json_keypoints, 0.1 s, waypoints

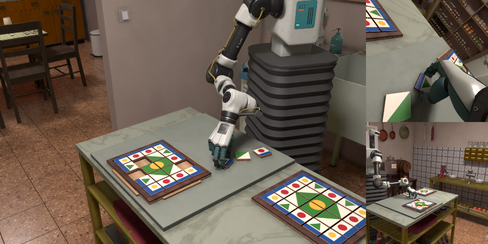R 373 -420 31, 0 0 -100, 75 -67 0, 47, tips 15 16 124, 24 78 125, 6 78 125, -10 40 63, -21 39 57. Base. Camera 1455 -749 751, -88 15 -45, 18 98 -3
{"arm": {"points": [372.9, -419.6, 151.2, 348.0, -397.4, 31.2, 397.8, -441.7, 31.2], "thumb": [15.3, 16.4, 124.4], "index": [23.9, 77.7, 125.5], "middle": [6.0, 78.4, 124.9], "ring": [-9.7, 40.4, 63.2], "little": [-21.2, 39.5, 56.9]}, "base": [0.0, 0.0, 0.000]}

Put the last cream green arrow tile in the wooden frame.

{"arm": {"points": [373.5, -421.3, 170.1, 354.1, -403.8, 50.1, 392.6, -439.0, 50.1], "thumb": [15.3, 27.9, 122.4], "index": [23.0, 69.7, 124.5], "middle": [6.0, 72.4, 123.9], "ring": [-9.7, 40.4, 60.2], "little": [-20.3, 40.5, 54.9]}}
